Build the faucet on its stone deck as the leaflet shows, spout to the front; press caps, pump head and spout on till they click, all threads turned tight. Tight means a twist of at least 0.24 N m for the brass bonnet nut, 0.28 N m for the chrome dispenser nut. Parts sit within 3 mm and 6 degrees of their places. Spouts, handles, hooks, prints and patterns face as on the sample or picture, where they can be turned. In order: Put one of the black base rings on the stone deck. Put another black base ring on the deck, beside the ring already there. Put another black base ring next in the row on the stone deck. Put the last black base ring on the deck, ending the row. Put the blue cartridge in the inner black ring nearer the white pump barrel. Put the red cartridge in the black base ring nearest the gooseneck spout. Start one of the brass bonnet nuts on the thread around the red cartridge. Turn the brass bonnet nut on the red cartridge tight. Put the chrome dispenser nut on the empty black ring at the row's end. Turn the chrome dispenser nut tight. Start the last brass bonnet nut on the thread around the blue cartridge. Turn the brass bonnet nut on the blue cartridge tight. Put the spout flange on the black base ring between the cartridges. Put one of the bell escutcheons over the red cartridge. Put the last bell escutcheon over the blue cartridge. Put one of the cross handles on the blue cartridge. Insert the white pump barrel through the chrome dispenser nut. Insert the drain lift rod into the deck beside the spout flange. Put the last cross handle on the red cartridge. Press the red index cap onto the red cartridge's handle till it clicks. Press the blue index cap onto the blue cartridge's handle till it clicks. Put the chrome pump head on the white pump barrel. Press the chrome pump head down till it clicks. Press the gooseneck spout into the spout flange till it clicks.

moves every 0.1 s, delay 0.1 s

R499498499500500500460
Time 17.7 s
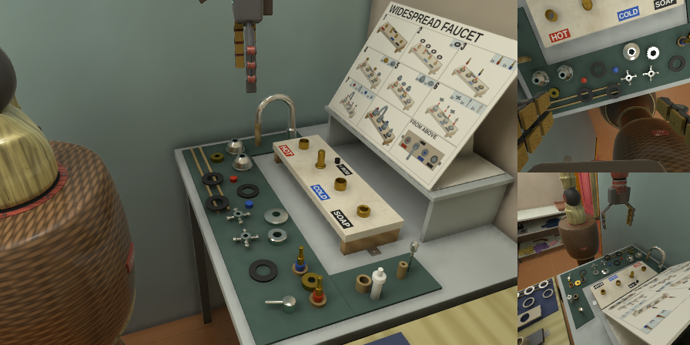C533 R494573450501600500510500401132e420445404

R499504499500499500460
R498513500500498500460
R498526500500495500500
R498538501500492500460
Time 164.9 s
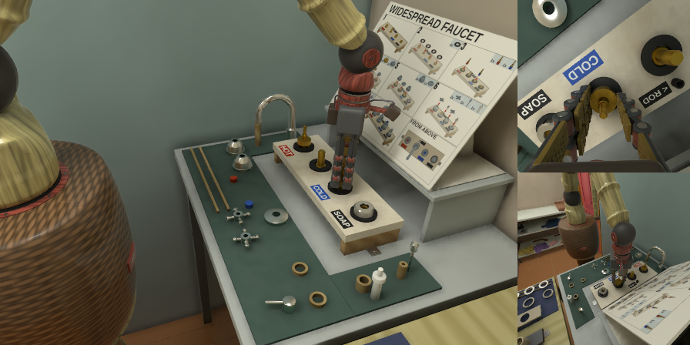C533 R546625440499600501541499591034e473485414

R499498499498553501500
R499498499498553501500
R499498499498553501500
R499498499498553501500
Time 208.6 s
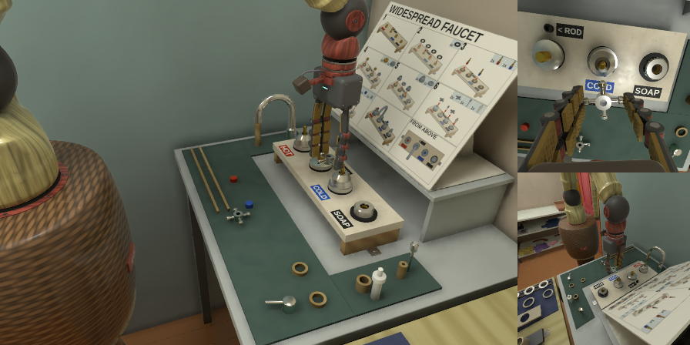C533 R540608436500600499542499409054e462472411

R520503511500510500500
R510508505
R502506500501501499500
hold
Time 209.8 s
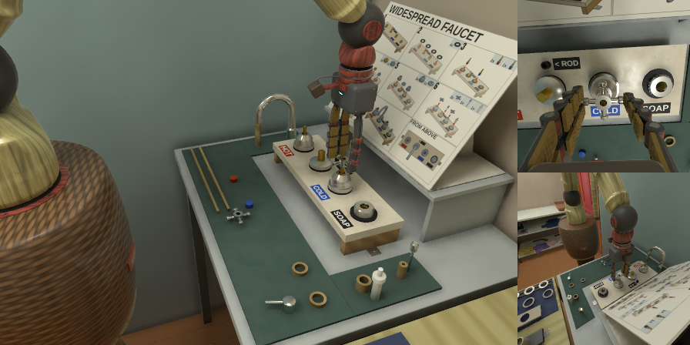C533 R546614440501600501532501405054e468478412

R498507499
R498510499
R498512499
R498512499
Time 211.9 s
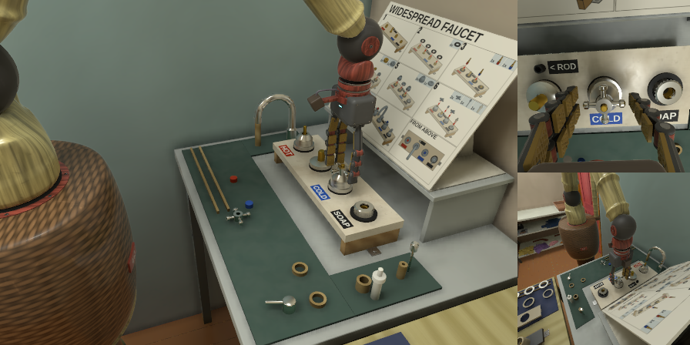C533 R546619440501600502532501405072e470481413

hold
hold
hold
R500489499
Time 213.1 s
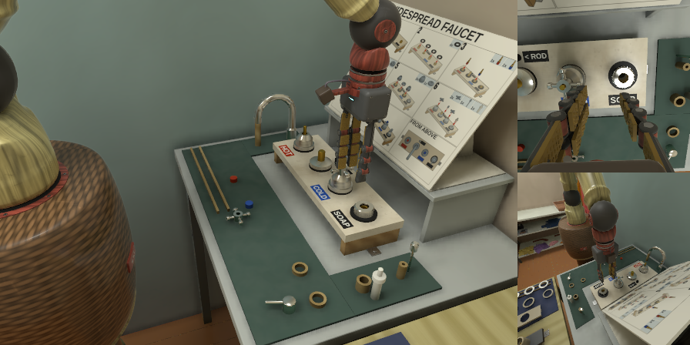C533 R548610418501600502532501405037e467474401

R503508449
R503509449
R504509448
R504509448499499500500
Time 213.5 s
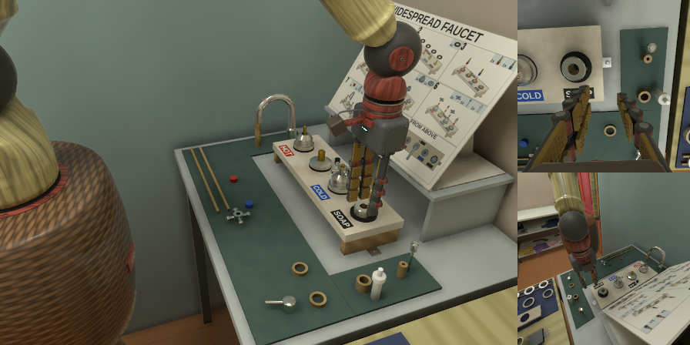C533 R550614396501600501533501406037e470476391

R504508449
R504507453
R503507459
R502509473
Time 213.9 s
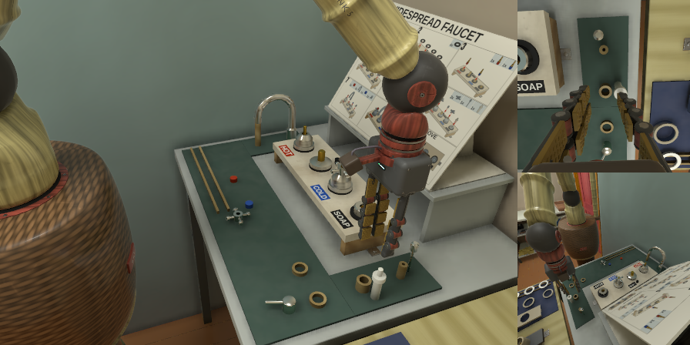C533 R552618375500600501534501406037e472480381

R500510487
R499506496
hold
hold
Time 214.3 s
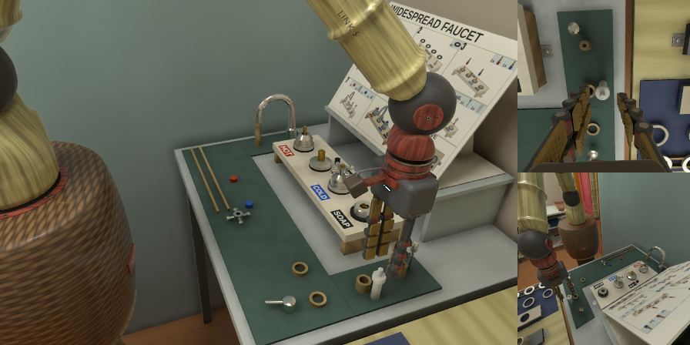C533 R552622372500600501534501406037e474482379

R499498501
hold
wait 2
R499498501
hold
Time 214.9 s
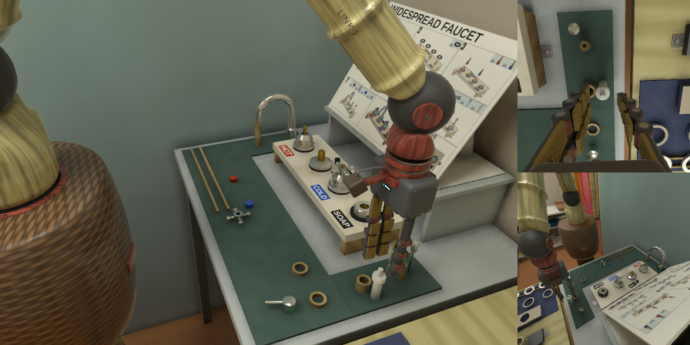C533 R552621372500600500534500406037e474482379

hold
R499499500
hold
R499501500
R498506500
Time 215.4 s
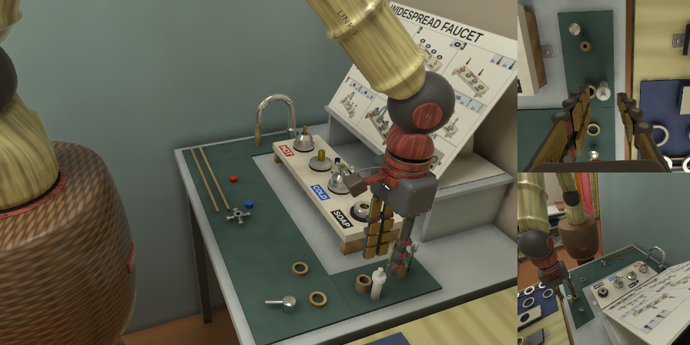C533 R552622372501600500534500406037e474482379

R498512500
R498515500
R498514500
R499510500
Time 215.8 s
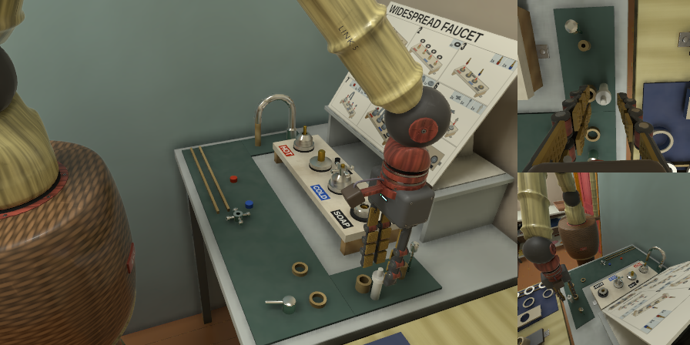C533 R552628372500600500534500406037e476485379

R499505500499500500481
R498502500
hold
hold
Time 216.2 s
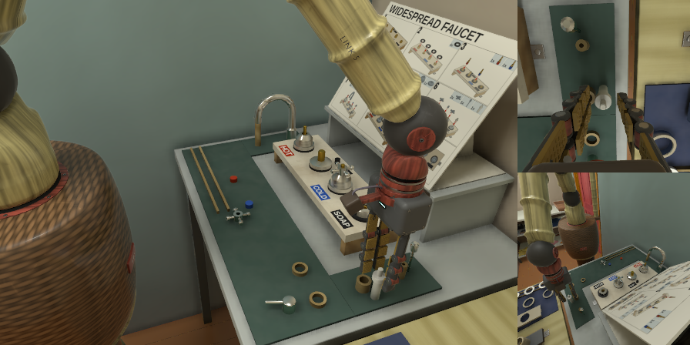C533 R552630372500600499534499406037e477487379

hold
hold
hold
hold
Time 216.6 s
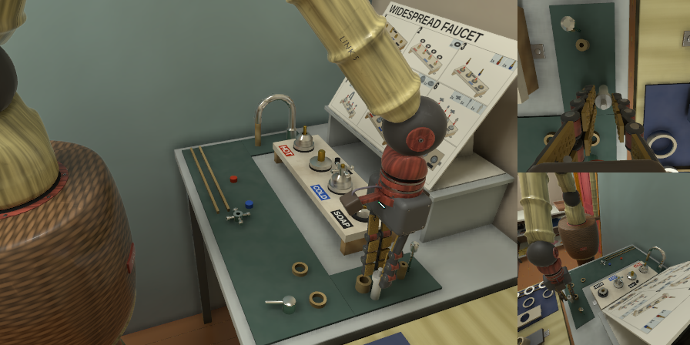C533 R552630372500600500534499406022e477487379

hold
R499490500500500499495
R499480501
R500470506
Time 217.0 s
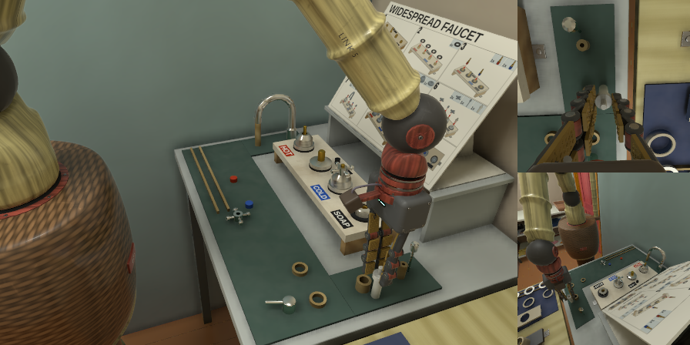C533 R552627372501600499534499406021e475484380

R500467514
R500471528
R501477540
R502480547
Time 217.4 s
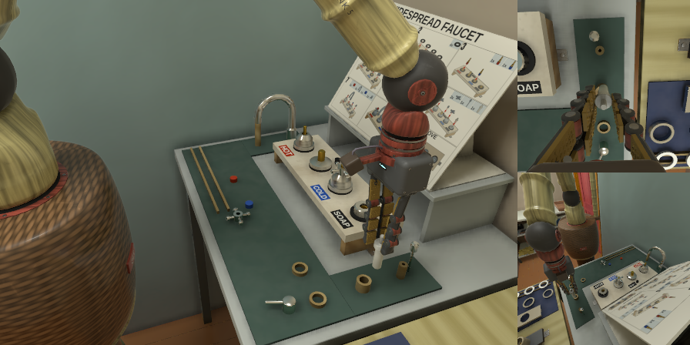C533 R552615383501600499533499406021e471478386

R502480549501500500500
R501481549
R500483547
R501489543
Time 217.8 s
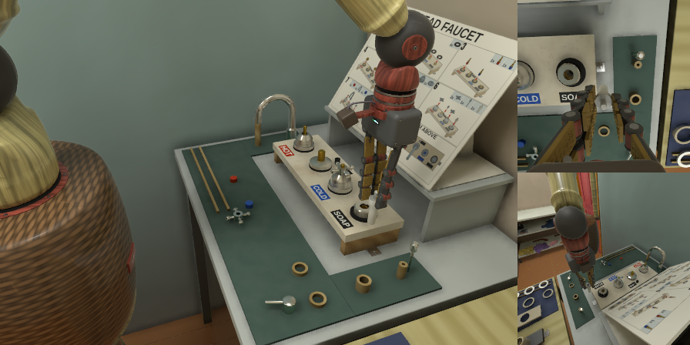C533 R553607405501600499533499406021e469475396

R501496537
R501504524
R500509511
R499507502
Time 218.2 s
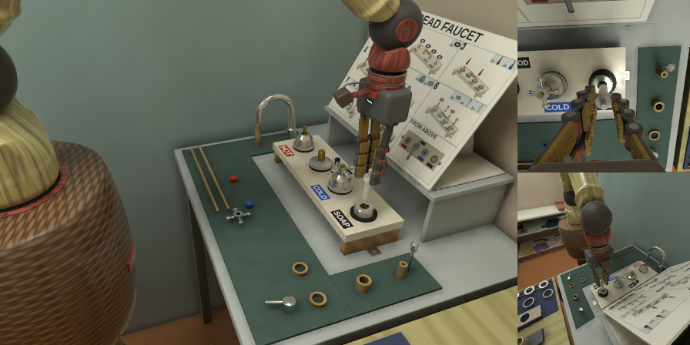C533 R554609417501600500534499406021e470477401

hold
hold
hold
hold
